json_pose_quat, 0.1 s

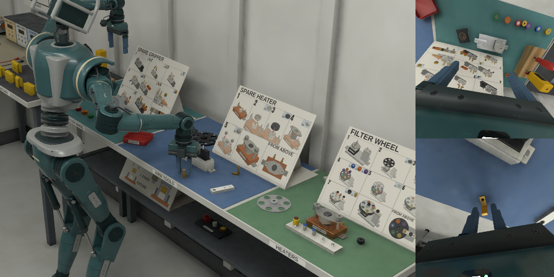R 208 -557 30, 0 0 -100, 61 -80 0, 28. L 384 162 318, 0 0 -100, 0 100 0, 110. Base. Camera -1152 -2327 1193, 58 70 -42, 77 -64 1
{"right": {"position": [0.208, -0.557, 0.030], "rotation": [0.002, 0.947, 0.320, 0.002], "gripper": 0.028}, "left": {"position": [0.384, 0.162, 0.318], "rotation": [0.000, 0.000, 1.000, 0.000], "gripper": 0.110}, "base": [0.000, 0.000, 0.000]}

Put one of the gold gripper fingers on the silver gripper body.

{"right": {"gripper": 0.000}}
